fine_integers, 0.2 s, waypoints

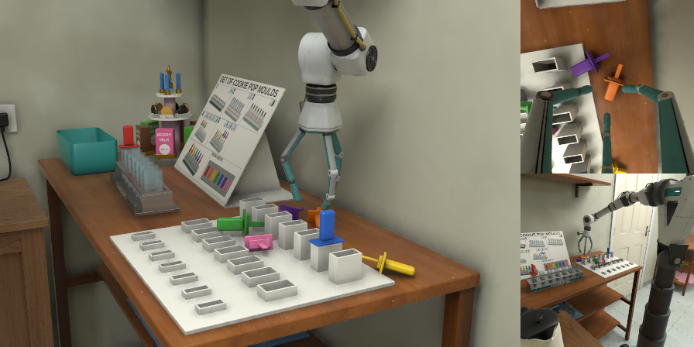R 359 -698 65, 9 0 -100, -13 -99 -2, 66, tips 0 -39 200, 35 20 200, -34 19 200. Base. Camera -843 -681 419, 97 8 -25, 8 -100 0
35920,-69800,6488,-31219,2006,-1335,6613,0,-3928,19978,3451,1979,19980,-3424,1937,19953,0,0,0

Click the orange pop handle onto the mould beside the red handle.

34247,-70735,6701,-30867,5681,-246,4540,0,-2728,19978,2351,1379,19980,-2424,1337,19953,-20,4,-4
